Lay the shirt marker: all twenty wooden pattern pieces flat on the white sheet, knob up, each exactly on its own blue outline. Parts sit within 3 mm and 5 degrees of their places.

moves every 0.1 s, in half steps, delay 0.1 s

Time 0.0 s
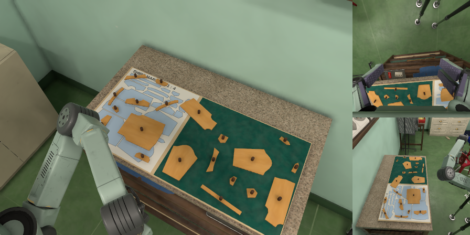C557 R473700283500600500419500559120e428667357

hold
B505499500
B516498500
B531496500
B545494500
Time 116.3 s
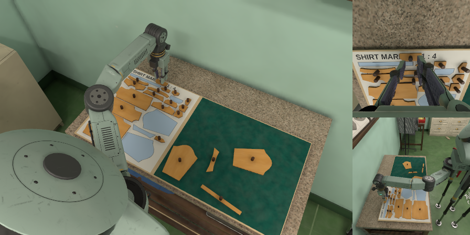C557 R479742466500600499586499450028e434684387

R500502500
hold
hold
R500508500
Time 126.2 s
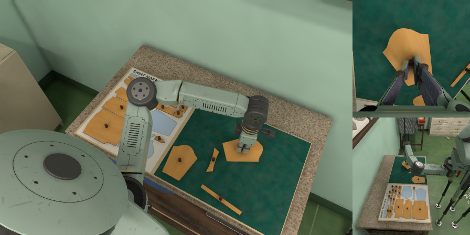C557 R558736373500600501483501401011e469677389

R398502547498410501500e394494490
R400500546500412500500e398486480
R399500544501412502500e402510482
R402500545499412503500e406514478
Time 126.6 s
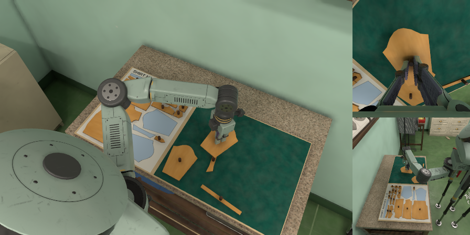C557 R537736383501600500548500412011e446677388

R400500546498412501500
R400500546498412501500
R400500546501412502500
R398500547501412502500e421512459
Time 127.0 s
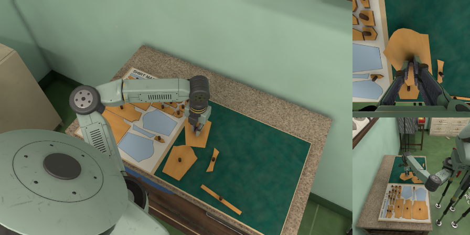C557 R518736392501600500588499453011e425678381

R402500545500414500500e427524461
R400502546500412500500e434506453
R407506542499418503500
R418510537499428503500
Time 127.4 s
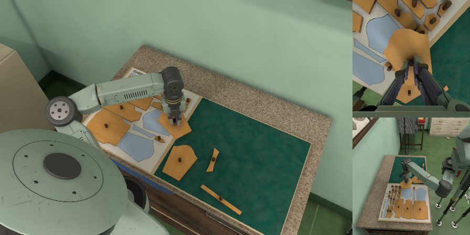C557 R493736403501600500597499526011e408679371

R440514528500448500500
R462514517502468499500
R482512509501484502500
R496508502
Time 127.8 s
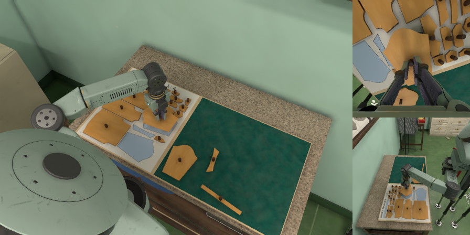C557 R480739410501600500578499562011e401678364

hold
hold
hold
R500510500
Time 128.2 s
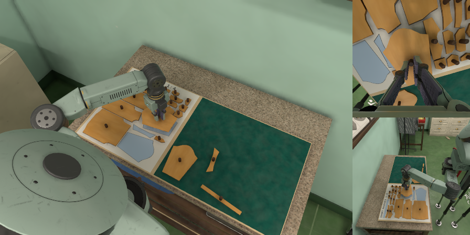C557 R479740410500600500577500564011e401678364

R500522500
R500530500
R502530499
R502524499
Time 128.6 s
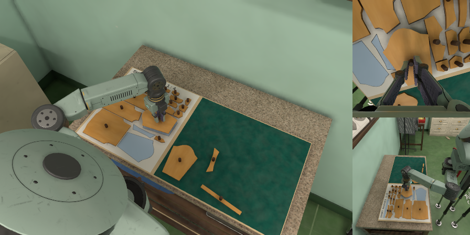C557 R479743410500600500577500564011e401680365

R500518500
R500510500
R500504500500500500517
hold
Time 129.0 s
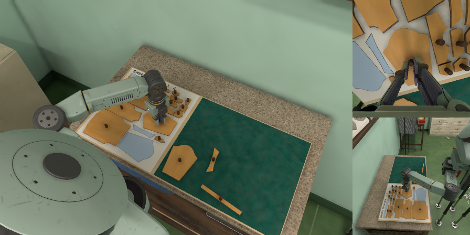C557 R479748410500600500577500564011e401682365

hold
hold
hold
hold
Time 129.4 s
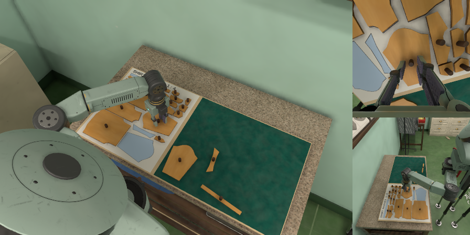C557 R479748410500600500577500564028e401682365

R500498500
R500492500
R500484500
R504474498
R510466493
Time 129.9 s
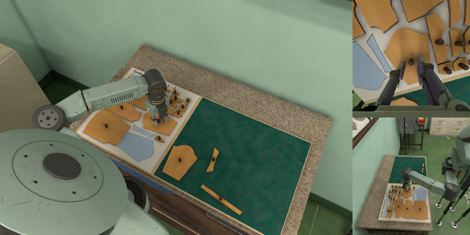C557 R479746410500600500577500564028e401681365

R529464477500502500500
R553470458500504500500e522490516
R577480439500506500500e532516537
R595490426500508500500e547514548
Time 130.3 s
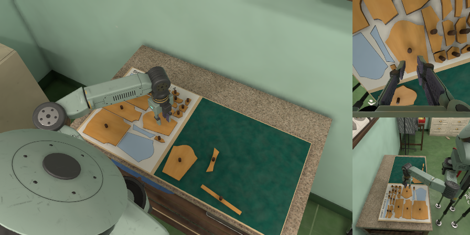C557 R484740406500600500577500563028e404677366

R603498419500508500500
R605500416499508498500e576486549
R604500417499508498500e585512558
R605502416497508499500e597514559
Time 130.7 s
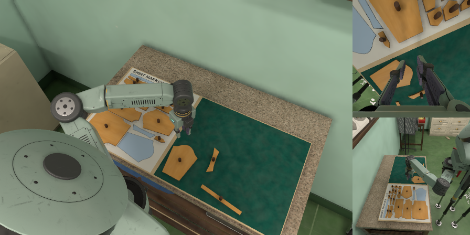C557 R506738388500600501581500558028e417677376

R603508419497506499500e607498547
R595510426500506500500e607486534
R573512441
R551514459499504498500
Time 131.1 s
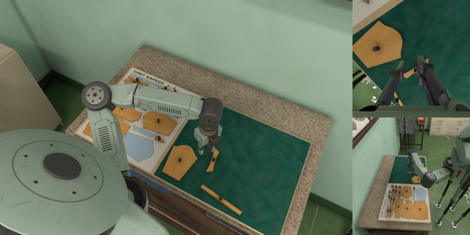C557 R528739370499600500584500554028e440677386

R528512479
R511508495
hold
R500502500
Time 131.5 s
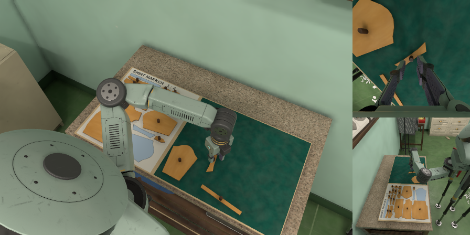C557 R535742364500600500585500552028e449676388

hold
hold
R498510501
R498518501
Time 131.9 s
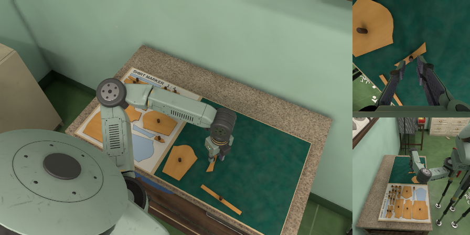C557 R535742364500600500585500552028e448677388

R500524500
R500524500
R500516500
R500510500500500500472
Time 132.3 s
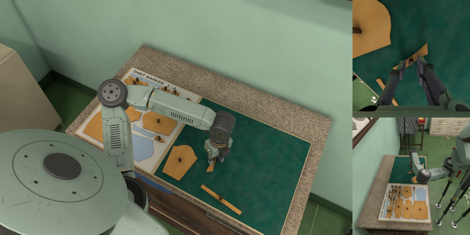C557 R535747364500600500585500552028e448679389

hold
hold
hold
hold
